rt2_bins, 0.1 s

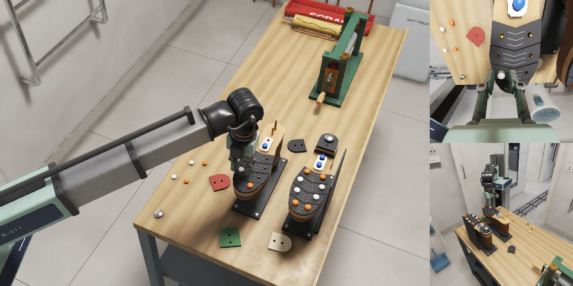R 693 389 196, 0 0 -100, 95 -31 0, 29. Base. Camera 739 -410 1210, -10 65 -75, 99 13 -1

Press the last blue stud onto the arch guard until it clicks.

0 127 129 133 128 128 128 178 128 128 128
